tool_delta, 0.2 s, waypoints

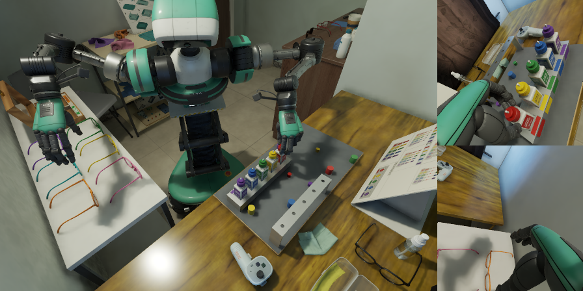R -443 429 457, 0 100 0, 22 0 -98, 96, tips 15 -12 123, 21 106 124, 4 106 125, -13 107 122, -28 104 102. L 201 587 573, -1 100 1, -10 -1 99, 31, tips 15 -24 124, 24 -70 125, 6 -70 125, -10 -41 65, -21 -39 60. Base. Camera 706, -4 70 71, 100 5 0

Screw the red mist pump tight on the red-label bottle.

R500500500 L500499500500499445499t500500500i500500500m500500500r500500499l500500499 B500500500
